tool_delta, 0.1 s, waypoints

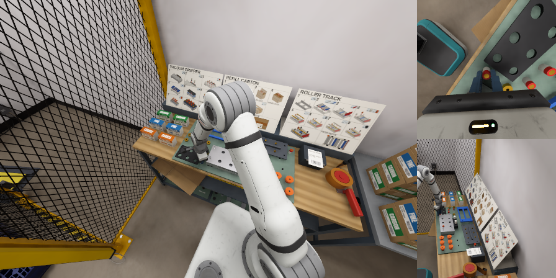R -45 747 423, 0 100 0, -36 0 93, 18. Base. Camera 1573, 0 79 62, 100 0 0

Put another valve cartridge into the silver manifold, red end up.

R500500479500500500482 B501500500
